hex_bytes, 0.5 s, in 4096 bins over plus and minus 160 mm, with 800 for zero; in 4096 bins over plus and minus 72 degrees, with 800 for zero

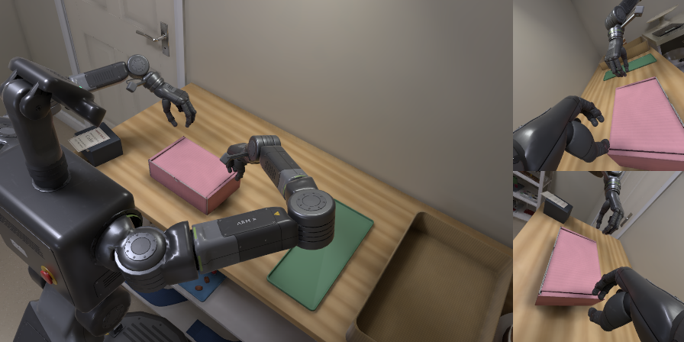R 19 899 899, -5 100 2, -44 -4 90, 21, tips 15 28 124, 23 65 125, 6 65 125, -10 40 66, -21 39 59. L -169 875 1095, 23 95 -20, -95 27 17, 31, tips 15 -24 124, 24 -70 126, 6 -70 125, -10 -40 66, -21 -39 59. Base. Camera 1893, 7 70 71, 100 -9 0

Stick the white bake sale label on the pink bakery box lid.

68B72F7A985A7D968BC288017EE80780080C80280080C8008008008007FE800811926DD963298F8196C2A83800800800800800800800800800800800800800800800800800800
